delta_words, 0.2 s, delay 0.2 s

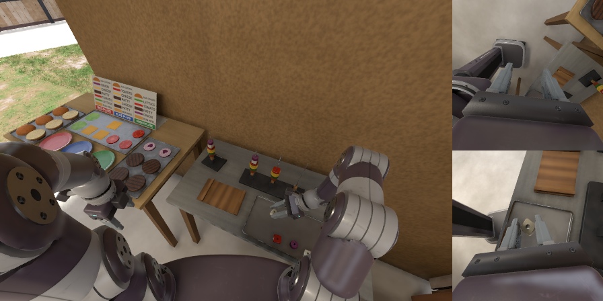R 214 773 346, -69 72 4, 5 -1 100, 32. L -308 526 226, 0 100 0, 10 0 99, 60. Base. Camera 908, 0 73 68, 100 0 0

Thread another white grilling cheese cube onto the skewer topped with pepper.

R right 16 up 43 away 40 cw 18 close 5 L right 0 B500500500
